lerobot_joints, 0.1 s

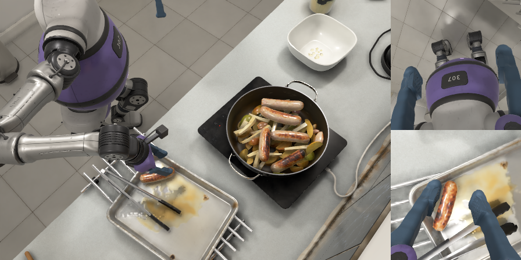R joints 48 118 -43 109 -63 68 -18, 358 -564 130, 41 10 -91, 26 -97 2, 40. L joints 130 1 -90 79 -51 98 -100, 371 -62 254, 0 0 -100, 0 -100 0, 100. Torso joints 158. Camera 489 -937 1030, -4 46 -89, 100 -5 -7
{"right_j1.pos": 48.0, "right_j2.pos": 118.0, "right_j3.pos": -43.0, "right_j4.pos": 108.5, "right_j5.pos": -63.4, "right_j6.pos": 68.0, "right_j7.pos": -17.7, "right_grip.pos": 40, "left_j1.pos": 129.8, "left_j2.pos": 1.0, "left_j3.pos": -90.0, "left_j4.pos": 78.7, "left_j5.pos": -50.8, "left_j6.pos": 97.8, "left_j7.pos": -99.6, "left_grip.pos": 100, "t1.pos": 157.7}

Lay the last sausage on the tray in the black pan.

{"right_j1.pos": 50.2, "right_j2.pos": 121.3, "right_j3.pos": -48.1, "right_j4.pos": 111.3, "right_j5.pos": -62.7, "right_j6.pos": 63.8, "right_j7.pos": -15.9, "right_grip.pos": 40, "left_j1.pos": 129.8, "left_j2.pos": 1.0, "left_j3.pos": -90.1, "left_j4.pos": 78.6, "left_j5.pos": -50.8, "left_j6.pos": 97.8, "left_j7.pos": -99.7, "left_grip.pos": 100, "t1.pos": 157.5}
